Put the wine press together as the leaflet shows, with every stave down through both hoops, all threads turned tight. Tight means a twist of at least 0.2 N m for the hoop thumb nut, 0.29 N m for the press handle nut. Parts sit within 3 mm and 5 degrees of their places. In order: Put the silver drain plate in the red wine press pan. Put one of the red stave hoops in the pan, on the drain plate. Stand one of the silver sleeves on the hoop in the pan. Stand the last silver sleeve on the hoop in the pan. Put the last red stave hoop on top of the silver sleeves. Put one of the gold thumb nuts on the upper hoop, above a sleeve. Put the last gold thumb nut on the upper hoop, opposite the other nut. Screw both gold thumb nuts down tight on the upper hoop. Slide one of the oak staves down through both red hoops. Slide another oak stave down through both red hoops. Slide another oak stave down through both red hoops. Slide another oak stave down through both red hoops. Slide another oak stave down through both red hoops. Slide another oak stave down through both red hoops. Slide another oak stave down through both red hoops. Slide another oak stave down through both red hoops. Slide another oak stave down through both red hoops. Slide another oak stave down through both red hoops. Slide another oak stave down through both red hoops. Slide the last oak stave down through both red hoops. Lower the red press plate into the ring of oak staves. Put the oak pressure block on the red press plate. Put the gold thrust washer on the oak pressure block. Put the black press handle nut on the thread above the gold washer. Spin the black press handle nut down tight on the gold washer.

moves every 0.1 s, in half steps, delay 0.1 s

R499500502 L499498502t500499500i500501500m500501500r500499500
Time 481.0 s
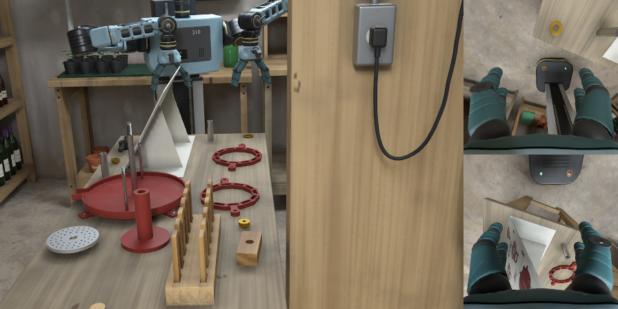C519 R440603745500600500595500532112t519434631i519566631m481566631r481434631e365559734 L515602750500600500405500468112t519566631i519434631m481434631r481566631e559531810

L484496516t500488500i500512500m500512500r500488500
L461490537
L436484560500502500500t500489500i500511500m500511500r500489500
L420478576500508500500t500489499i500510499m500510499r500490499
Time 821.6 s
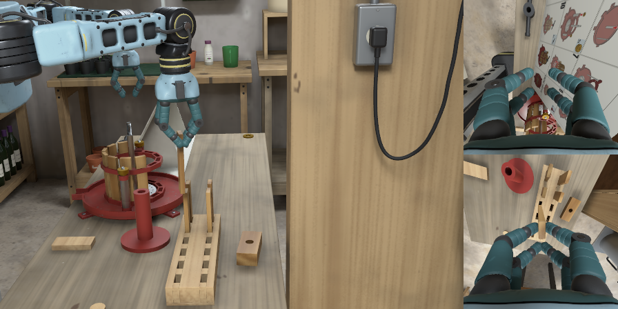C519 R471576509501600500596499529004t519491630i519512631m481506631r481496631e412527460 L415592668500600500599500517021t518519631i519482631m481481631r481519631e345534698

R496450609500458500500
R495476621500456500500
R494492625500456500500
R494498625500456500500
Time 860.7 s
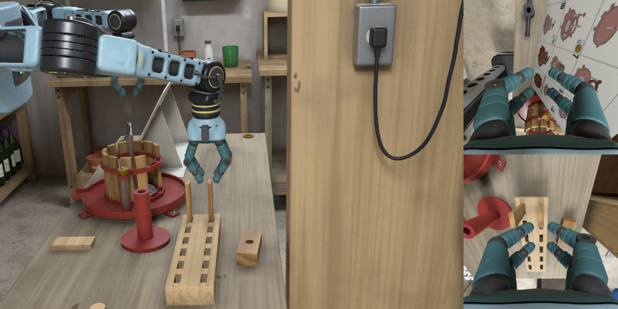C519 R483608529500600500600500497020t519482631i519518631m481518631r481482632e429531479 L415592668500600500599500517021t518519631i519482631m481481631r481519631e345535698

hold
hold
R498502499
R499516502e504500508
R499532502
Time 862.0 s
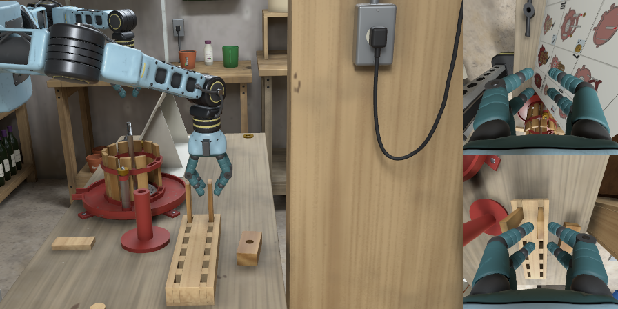C519 R483616530500600500600500497017t519484631i519517631m481516631r481484632e430534481 L415592668500600500599500517021t518519631i519482631m481481631r481519631e345534698

Rt500505500i500496500m500494499r500506499
Rt500505500i500496500m500494500r500506500
Rt500505500i500496500r500506500
Rt500501500i500501500m500495500r500505500
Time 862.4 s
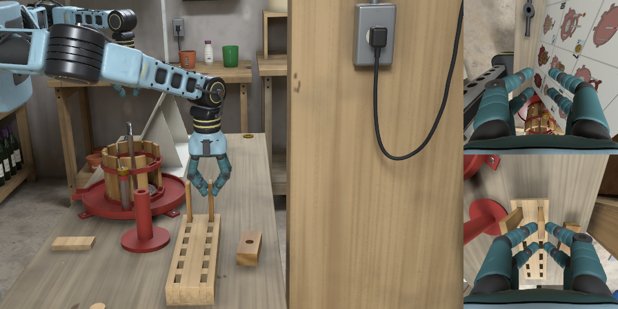C519 R483617529500600501600500497008t519489631i519513631m481509631r481491631e430534481 L415592668500600500599500517021t518519631i519482631m481481631r481519631e345534698

Rt500502499i500498499m500499499r500502499
Rt500507497i500490496m500492496r500508496
Rt500511495i500481492m500484492r500516491
Rt500514493i500478489m500480489r500519488
hold
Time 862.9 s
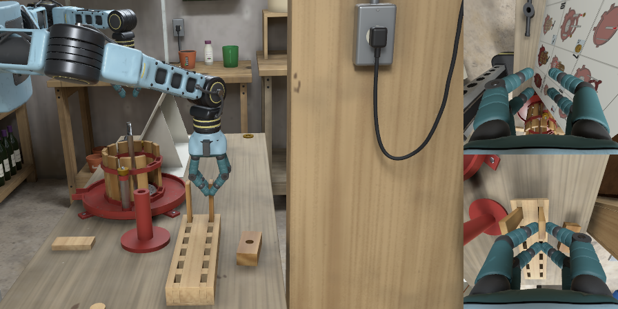C519 R483617529500600500600500497005t519491631i519512631m481506630r481495630e430534481 L415592668500600500599500517021t518519631i519482631m481481631r481519631e345534698

hold
R498482499i500479490r500518490
R496464501
R494442506
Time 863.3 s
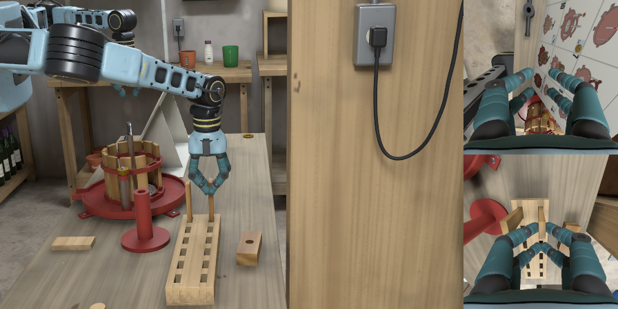C519 R483614529500600500600500497004t519492631i519512631m481506630r481495630e430533480 L415592668500600500599500517021t518519631i519482631m481481631r481519631e345534698

R486430514
R472424537e499464504
R454428558e502464511
R444430576e505460521
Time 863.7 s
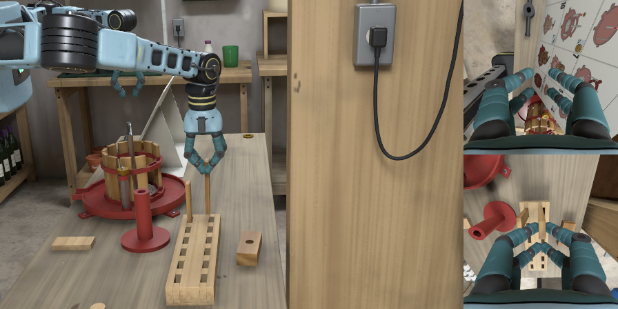C519 R479602535500600501600500497004t519492630i519512631m481506630r481495630e429527480 L415592668500600500599500517021t518519631i519482631m481481631r481519631e345534698

R438434584
R435438587
R433442587500500500500
R433446589
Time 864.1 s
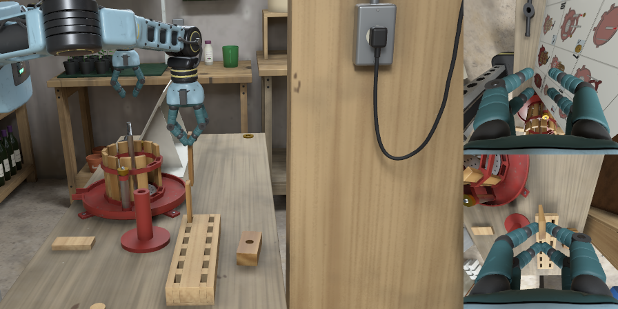C519 R468590550501600500600499497004t519492630i519512631m481506630r481495630e430521485 L415592668500600500599500517021t518519631i519482631m481481631r481519631e345534698

R433448589
R433450589e513468560
R432452591
R432454591
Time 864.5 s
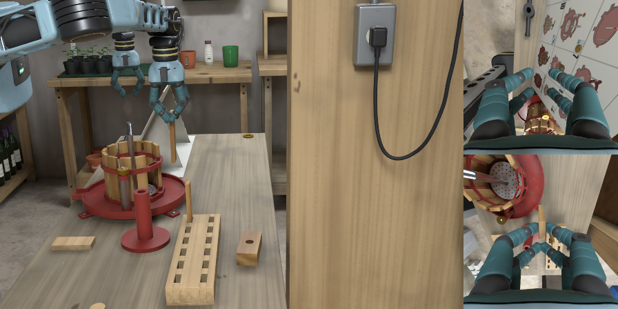C519 R457581567501600500600499497004t519492630i519512631m481506630r481495630e432516495 L415592668500600500599500517021t518519631i519482631m481481631r481519631e345534698

R435464587
R448488569
R464514547
R479520522
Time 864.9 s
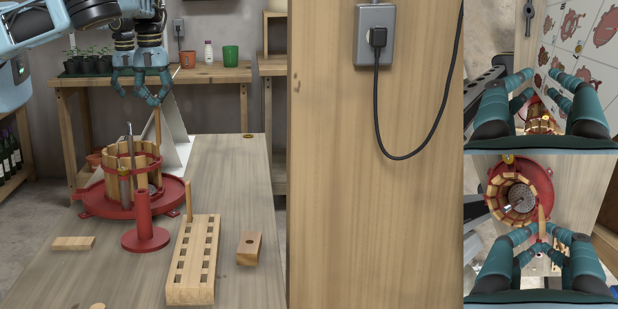C519 R447578580501600500600499497004t519492630i519512631m481506630r481495630e434513505 L415592668500600500599500517021t518519631i519482631m481481631r481519631e345534698

hold
hold
hold
hold
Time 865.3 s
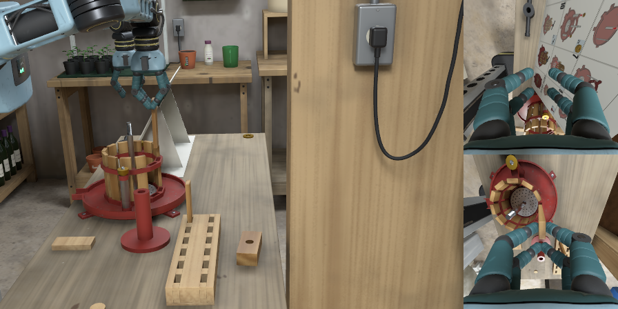C519 R446580582501600500600499497004t519492630i519512631m481506630r481495630e434514506 L415592668500600500599500517021t518519631i519482631m481481631r481519631e345535698

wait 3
R499498496
hold
hold
R499500497
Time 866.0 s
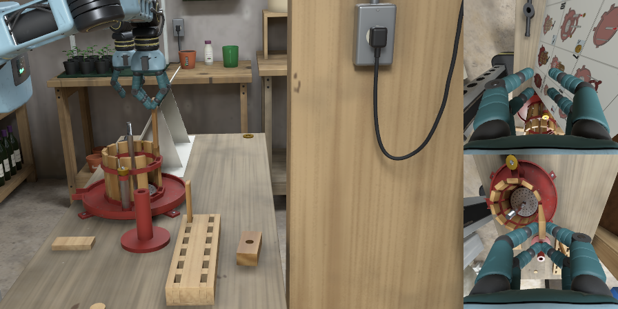C519 R446580581501600500600500497004t519492630i519512631m481506630r481495630e434514506 L415592668500600500599500517021t518519631i519482631m481481631r481519631e345535698

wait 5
R497518497501500498500
R497536497501498496500e503506503
R497544497
R497540497501500496500
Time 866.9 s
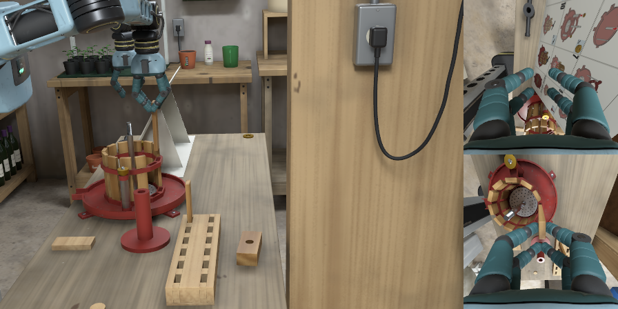C519 R446584581502600500600498498004t519492630i519512631m481506630r481495630e435515506 L415592668500600500599500517021t518519631i519482631m481481631r481519631e345534698

R497532497t500512495i500478489
R499526497
R499522497
R499518497
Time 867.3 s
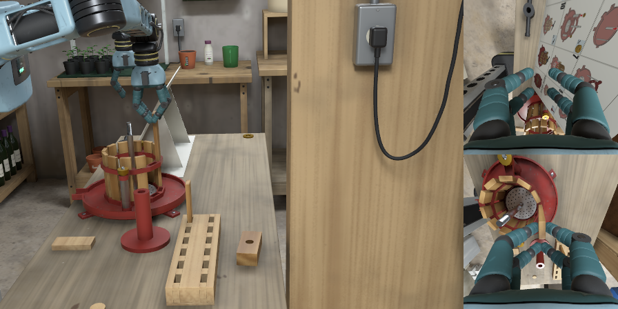C519 R446590581503600501600497498004t519491631i519512631m481506630r481495630e435517507 L415592668500600500599500517021t518519631i519482631m481481631r481519631e345534698

R499512497
hold
hold
hold
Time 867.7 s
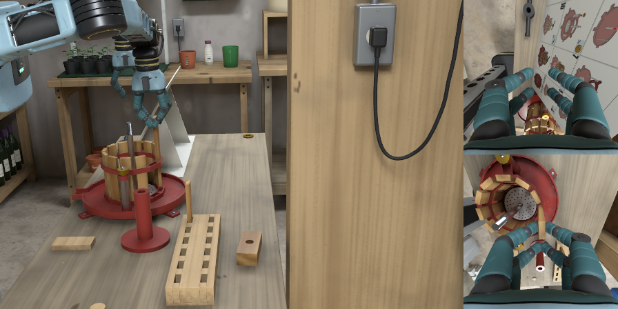C519 R446592581503600501600497498004t519491631i519512631m481506630r481495630e436518507 L415592668500600500599500517021t518519631i519482631m481481631r481519631e345534698

R496520499
R496544499
R498566499
R499572497
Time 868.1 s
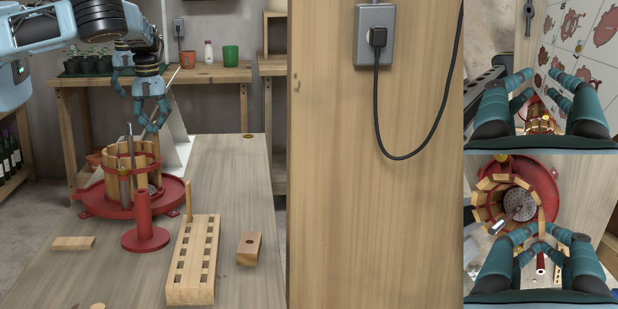C519 R446598582503600501600497498004t519491631i519512631m481506630r481495630e437521508 L415592668500600500599500517021t518519631i519482631m481481631r481519631e345534698

R499566497e505526515
R497554497
R497532497
hold
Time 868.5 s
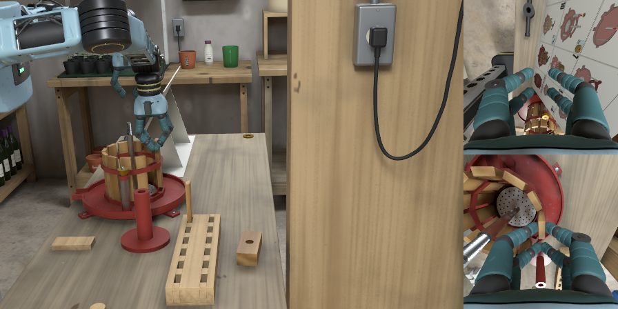C519 R446609582503600501600497498004t519491631i519512631m481506630r481495630e437525510 L415592668500600500599500517021t518519631i519482631m481481631r481519631e345534698

R499502497
hold
hold
R499508497
R499516497
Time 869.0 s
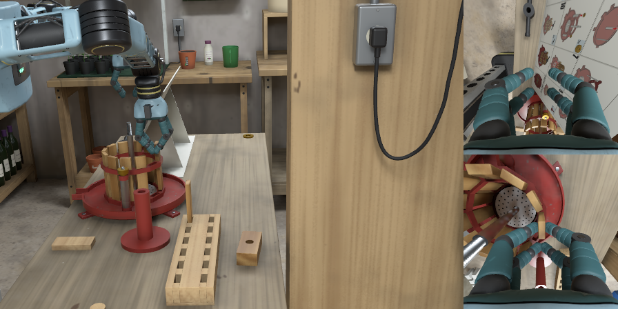C519 R446610581503600501600497498004t519491631i519512631m481506630r481495630e437526510 L415592668500600500599500517021t518519631i519482631m481481631r481519631e345534698

R499524497
R499522497
R499514497
R499506497
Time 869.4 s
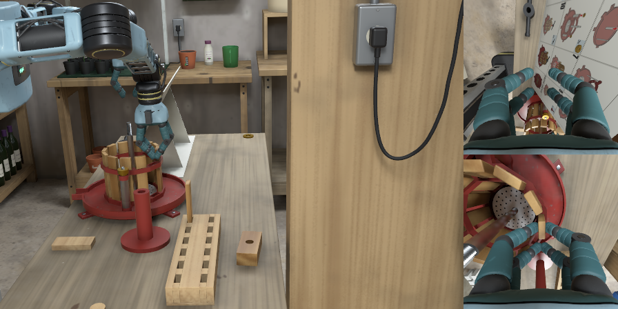C519 R446613582503600501600497498004t519491631i519512631m481506630r481495630e438528511 L415592668500600500599500517021t518519631i519482631m481481631r481519631e345534698

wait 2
Rt500507497i500489495m500491495r500510495
Rt500499500i500500501m500499500r500499500
Rt500498500i500502500m500502500r500498500
Rt500496500i500504500m500504500r500496500
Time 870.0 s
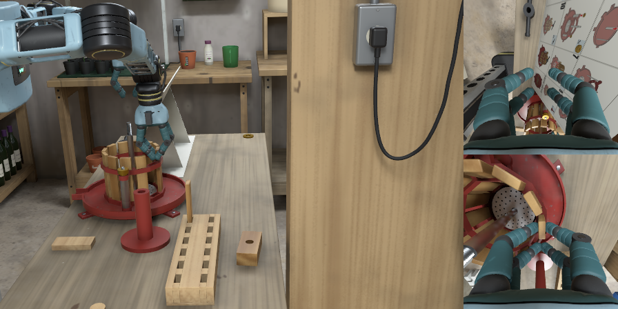C519 R446614581503600501600497498008t519490631i519513631m481507630r481493630e438528511 L415592668500600500599500517021t518519631i519482631m481481631r481519631e345534698

Rt500493500i500507499m500508500r500492500
Rt500493500i500507500m500508501r500491501
Rt500496500i500502500m500507501
Ri500499500
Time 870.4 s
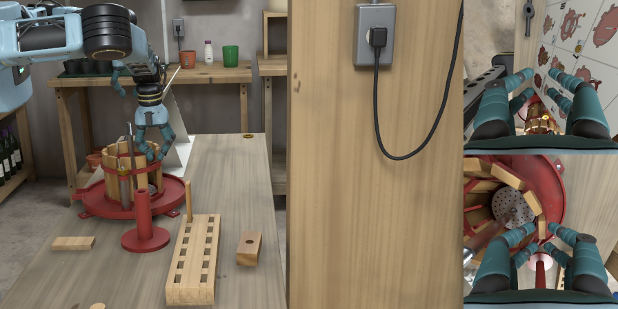C519 R446614581503600501600497498020t519483631i519519631m481514631r481485631e438528511 L415592668500600500599500517021t518519631i519482631m481481631r481519631e345534698

R496490499
R497474497
R503456486t500499500i500500501m500502500r500498500
R515444465i500501500
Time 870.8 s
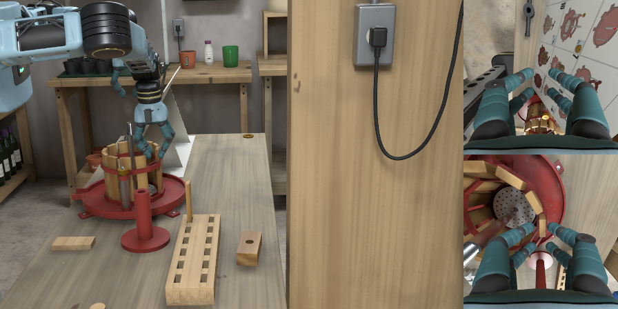C519 R446610581503600501600497498019t519483631i519518631m481517631r481484631e437526509 L415592668500600500599500517021t518519631i519482631m481481631r481519631e345534698

R525440441499500502500
R534440421
R540442410e479476422
R543448403499500502500e473478420
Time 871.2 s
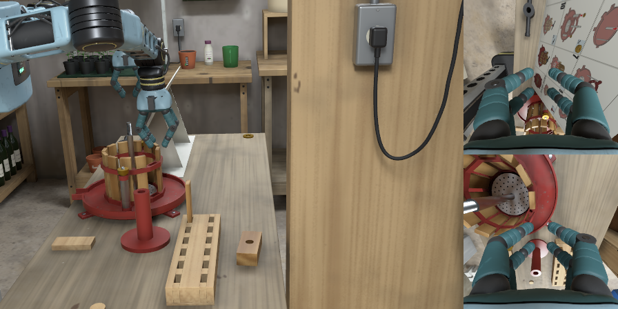C519 R452599569503600501600497498020t519482631i519518631m481518631r481482631e435522497 L415592668500600500599500517021t518519631i519482631m481481631r481519631e345534698

R545460397e470486422
R548472394e469496425
R549490392497500501500e469504432
R549510392497500503500
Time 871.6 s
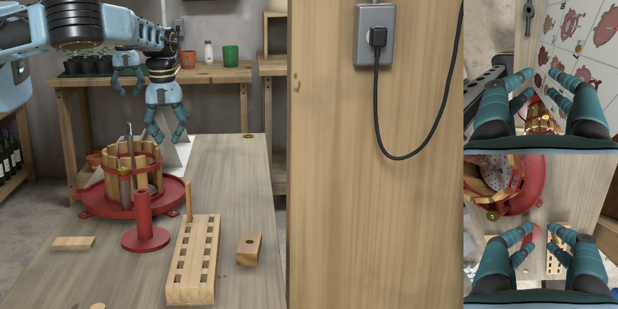C519 R460594551502600501600498498020t519482631i519518631m481518631r481482631e429520482 L415592668500600500599500517021t518519631i519482631m481481631r481519631e345534698

R547528396
R543544401
R536558417
R525564441
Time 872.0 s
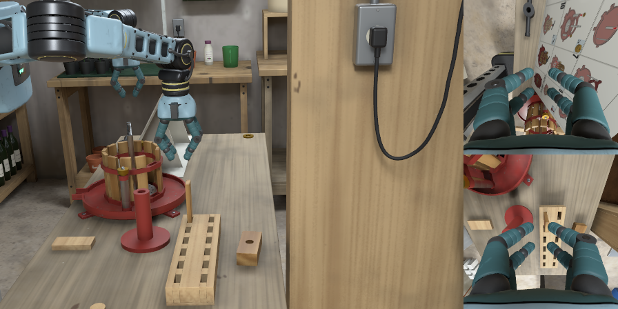C519 R469601534500600501600500498020t519482631i519518631m481518631r481482631e425525474 L415592668500600500599500517021t518519631i519482631m481481631r481519631e345535698

R515554465
R506530483
R500510494
hold
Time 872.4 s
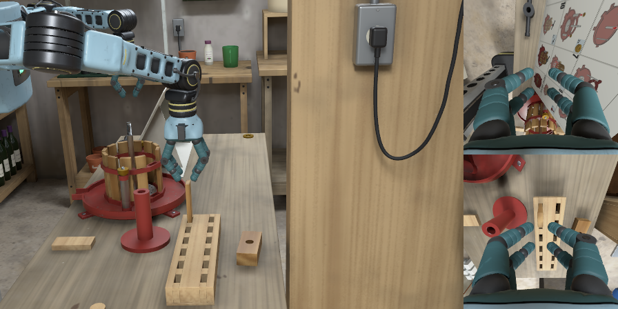C519 R471608529500600500600500498020t519482631i519518631m481518631r481482631e424528473 L415592668500600500599500517021t518519631i519482631m481481631r481519631e345535698

R496500499500500500500
R498498499
hold
R497508501
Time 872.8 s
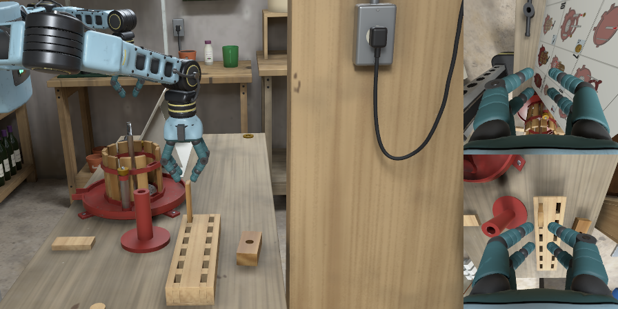C519 R471608529500600500600500498020t519482631i519518631m481518631r481482631e424528473 L415592668500600500599500517021t518519631i519482631m481481631r481519631e345534698

R497526501e509502512
R497538501
R498542499
R498532499
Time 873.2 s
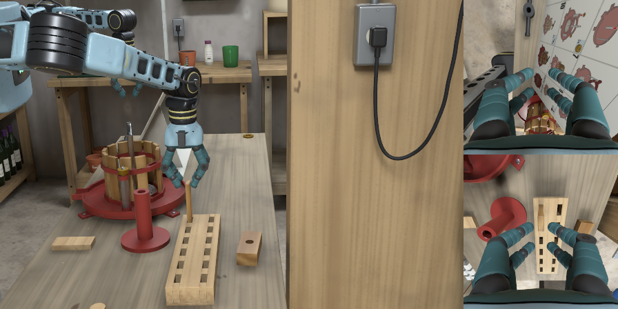C519 R471613530500600500600500498020t519482631i519518631m481518631r481482631e426529474 L415592668500600500599500517021t518519631i519482631m481481631r481519631e345534698

R497518497
R496506499
hold
R498500499t500505500i500496500m500495500r500506500
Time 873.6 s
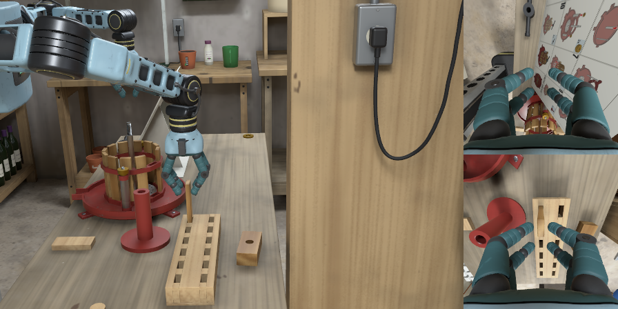C519 R470616529500600500600500498020t519482631i519518631m481518631r481482631e426530475 L415592668500600500599500517021t518519631i519482631m481481631r481519631e345534698

hold
Rt500505500i500496500m500495500
Rt500505500i500496500m500494500r500506500
Rt500505500i500496500m500495500r500506500
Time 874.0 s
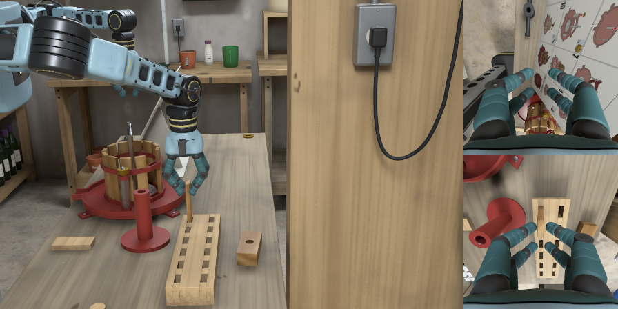C519 R470616529500600500600500498011t519487631i519514631m481513631r481488631e426530475 L415592668500600500599500517021t518519631i519482631m481481631r481519631e345534698

Rt500505500i500496500m500495500r500506500
Rt500501500i500501500m500494500r500506500
Rm500494500
Rt500506497i500491496m500493496r500507496
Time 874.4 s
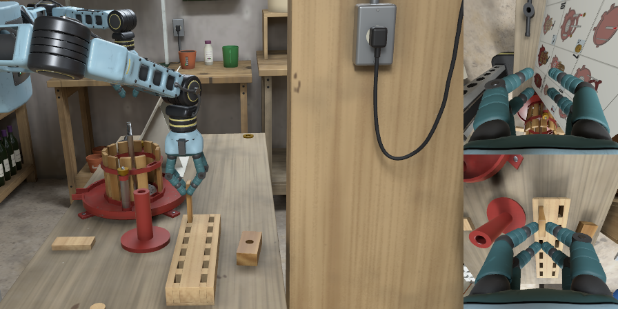C519 R470616529500600500600500498009t519490632i519515631m481507632r481494632e426530475 L415592668500600500599500517021t518519631i519482631m481481631r481519631e345534698

Rt500511495i500482493m500486492r500514492
Rt500515493i500477490m500481488r500520488
Ri500479490
hold
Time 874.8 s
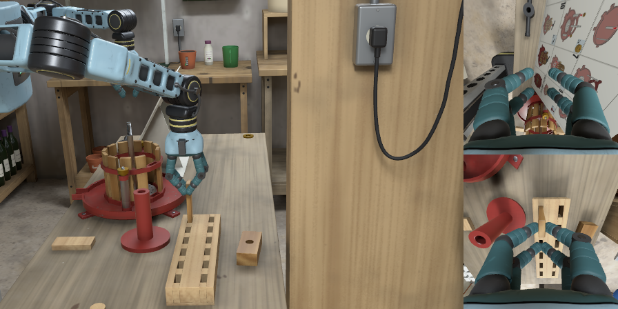C519 R470616529500600500600500498004t519492631i519512631m481506630r481495630e426530475 L415592668500600500599500517021t518519631i519482631m481481631r481519631e345534698

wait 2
R498482499
R498462499
R496440505500490500500
R493428514500474500500
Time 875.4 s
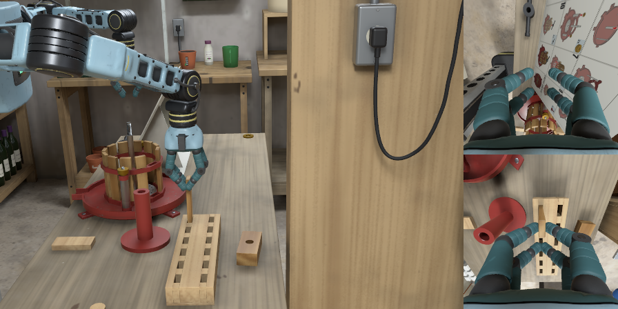C519 R470611530500600500600500499004t519492631i519512631m481506630r481495630e425529474 L415592668500600500599500517021t518519631i519482631m481481631r481519631e345534698

R486426533500444500500
R480430550500416500500e510474520
R478436562500398500500e517474531
R479442567500392500500e519476536
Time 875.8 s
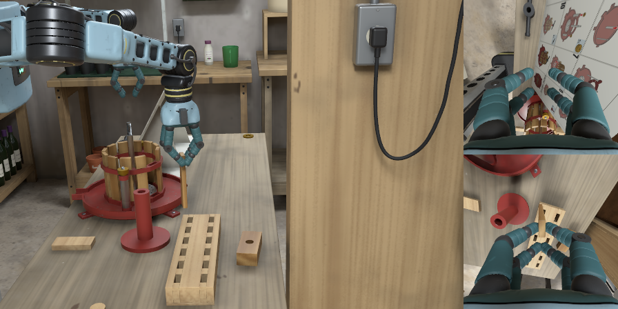C519 R468598537501600500591499542004t519492631i519512631m481506630r481495630e426524476 L415592668500600500599500517021t518519631i519482631m481481631r481519631e345534698

R476448568499390502500e520482539
R476452568500390500500e520484541
R474456567500390500500e519484543
R474460567500392500500e518486545
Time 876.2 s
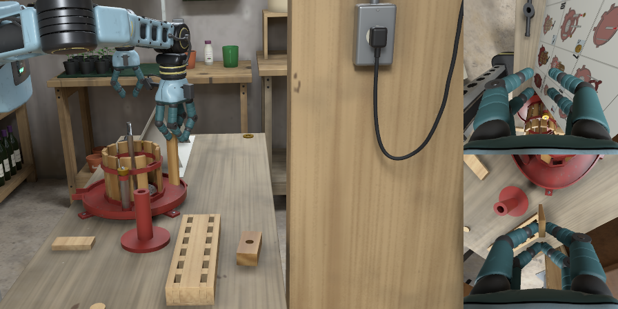C519 R464589550501600500544500590004t519492631i519512631m481506630r481495630e429521483 L415592668500600500599500517021t518519631i519482631m481481631r481519631e345534698

R469462570500392500500e519488549
R466462573500390500500e518488551
R461462575500390500500e517488555
R455460580502390501500e515486558
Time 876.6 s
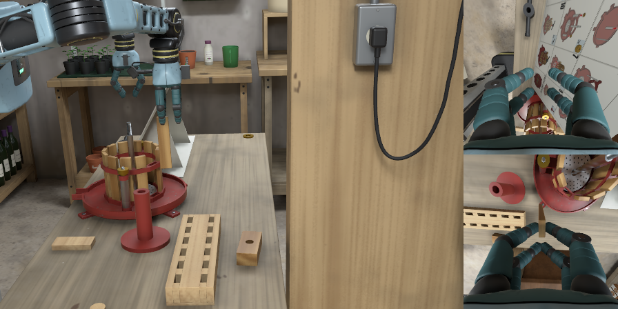C519 R458582563501600500477500597004t519492631i519512631m481506630r481495630e432518491 L415592668500600500599500517021t518519631i519482631m481481631r481519631e345534698

R447460583500392500500
R445464583500394500500
R453488568500414500500
R464510549502438501500
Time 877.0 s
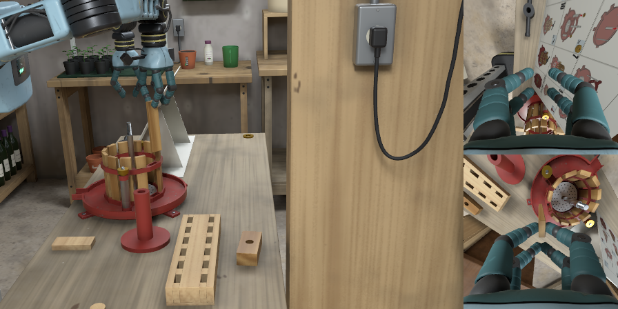C519 R450576578501600499424501564004t519492631i519512631m481506630r481495630e435517503 L415592668500600500599500517021t518519631i519482631m481481631r481519631e345534698

R479518524502466501500
hold
hold
hold
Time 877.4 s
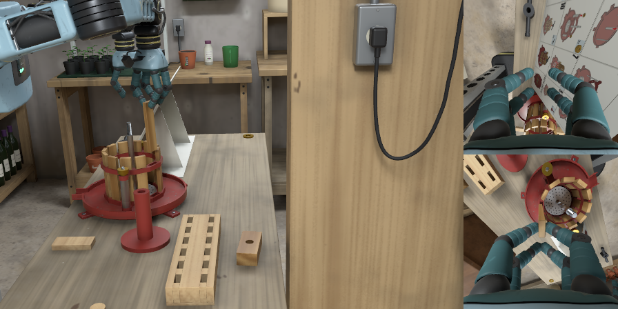C519 R447579581500600500415500552004t519492631i519512631m481506630r481495630e435518505 L415592668500600500599500517021t518519631i519482631m481481631r481519631e345534698

R498498499500500500500
hold
hold
hold
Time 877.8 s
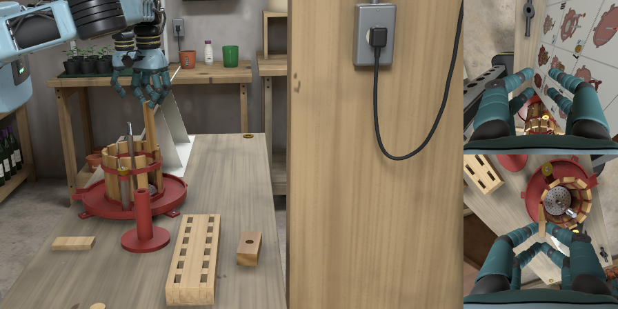C519 R447579582500600500415500552004t519492631i519512631m481506630r481495630e436518506 L415592668500600500599500517021t518519631i519482631m481481631r481519631e345534698

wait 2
R499520496501500503500
R499538496502500505500
R499548496e504520499
R499542496
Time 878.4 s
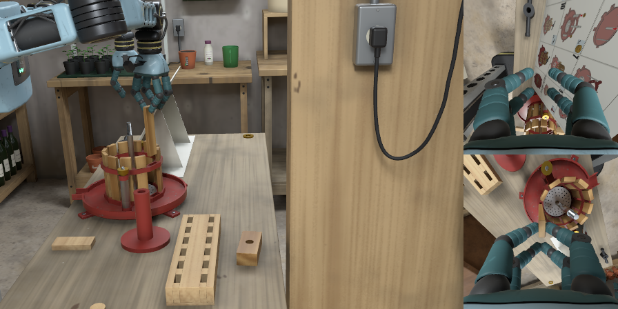C519 R447584581498600501415498552004t519492631i519512631m481506630r481495630e436521505 L415592668500600500599500517021t518519631i519482631m481481631r481519631e345534698

R497532497
R497524497
R497520497
R499518497
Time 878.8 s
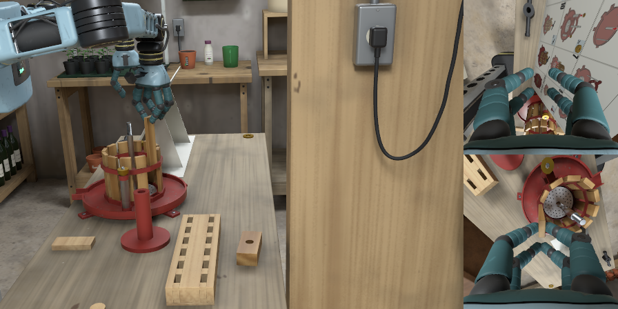C519 R447589581498600501415498552004t519492631i519512631m481506630r481495630e437523506 L415592668500600500599500517021t518519631i519482631m481481631r481519631e345535698

R499514497
hold
hold
hold
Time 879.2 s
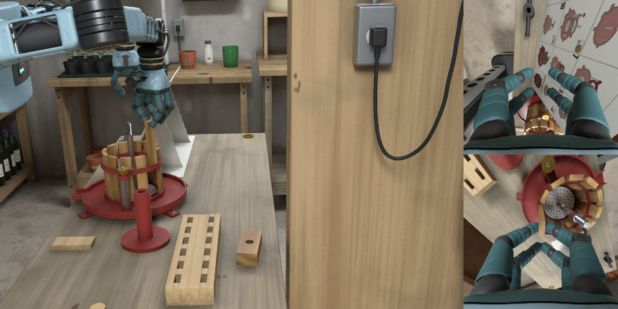C519 R447591581498600501415498552004t519492631i519512631m481506630r481495630e437524506 L415592668500600500599500517021t518519631i519482631m481481631r481519631e345535698

R498514495513500492500
R498530495524502485500
R496540492533502480500
R494542492535500478500
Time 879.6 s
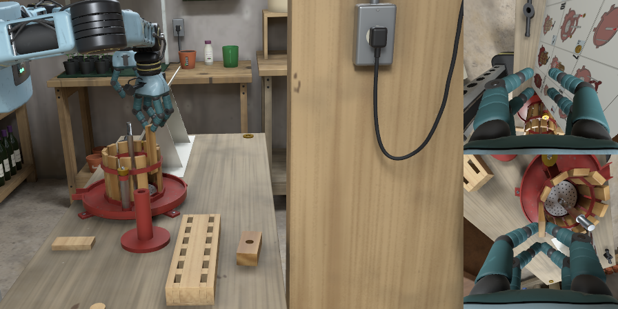C519 R447596581505599512415498553004t519492631i519512631m481506630r481495630e436526499 L415592668500600500599500517021t518519631i519482631m481481631r481519631e345535698

R494540492535500478500
R494540494532500482500e486524449
R496536499513500492500
R497534501494500504500
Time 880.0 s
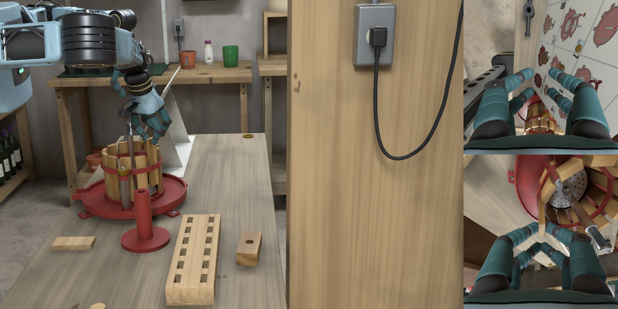C519 R447603581516594529415498552004t519492631i519512631m481506630r481495630e434530491 L415592668500600500599500517021t518519631i519482631m481481631r481519631e345535698

R499528502488500509500
R499522502491500507500
R498516499
R499512497
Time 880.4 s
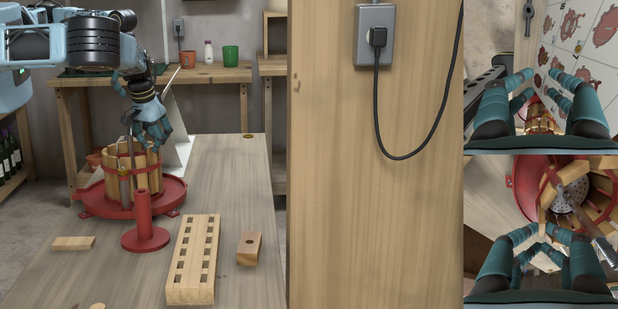C519 R447608581511596524415497552004t519492631i519512631m481506630r481495630e435532495 L415592668500600500599500517021t518519631i519482631m481481631r481519631e345535698

R499510497
R499508497
R499506497
R499504497503500499500
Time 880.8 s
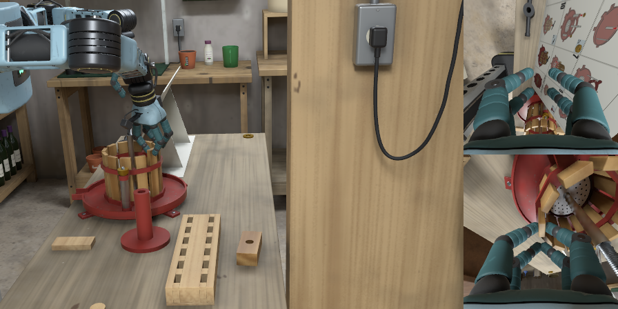C519 R447609581511596524415497552004t519492631i519512631m481506630r481495630e436533495 L415592668500600500599500517021t518519631i519482631m481481631r481519631e345535698

R498504495511500493500
R496506494520500486500
R494506492528502482500
R494506492530502481500t500509496i500484493m500487493r500514493
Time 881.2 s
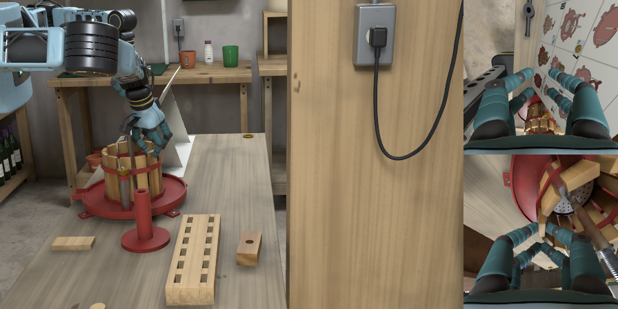C519 R447610580518593533415498552004t519492631i519512631m481506630r481495630e434534490 L415592668500600500599500517021t518519631i519482631m481481631r481519631e345535698

R496504494524500487500t500503499i500494498m500495498r500505498
Rt500499500i500501500m500501500r500499500
Rt500497500i500503500m500503500r500497500
Rt500495500i500505500m500505500r500495500
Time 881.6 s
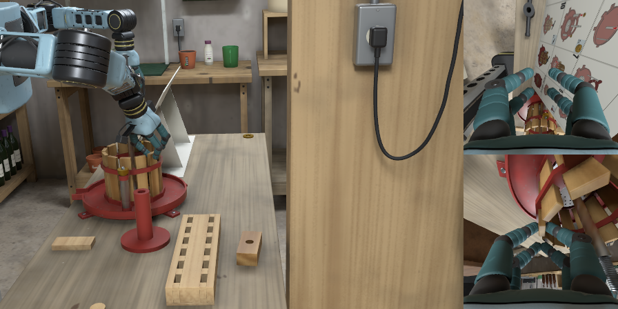C519 R447611580523588542415498552008t519490631i519514631m481507630r481493631e432537485 L415592668500600500599500517021t518519631i519482631m481481631r481519631e345535698

Rt500492500i500507500m500510501r500491500
Rt500494500m500512501
Ri500501500m500513502r500493500
R494498498i500498500m500514502
